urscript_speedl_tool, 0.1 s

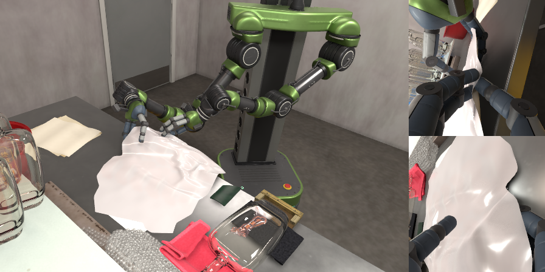R -195 595 849, 14 59 -80, -64 67 38, 49, tips 0 -34 145, 12 33 147, -12 33 147. L -101 593 916, -86 24 -44, 6 92 38, 0, tips 0 5 147, 12 -6 147, -12 -5 148. Camera 1403, 4 55 84, 100 -7 0

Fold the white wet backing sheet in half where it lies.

speedl(in_tool([0.063, -0.019, 0.059, 0.00, 0.00, 0.00]), a=5) # right
rq_move(155) # right
set_thumb([0.000, 0.000, 0.000]) # right
set_index([0.000, 0.000, 0.000]) # right
set_middle([0.000, 0.000, 0.000]) # right
speedl(in_tool([0.000, 0.000, 0.000, 0.00, 0.00, 0.00]), a=5) # left
rq_move(255) # left
set_thumb([0.000, 0.000, 0.000]) # left
set_index([0.000, 0.000, 0.000]) # left
set_middle([0.000, 0.000, 0.000]) # left
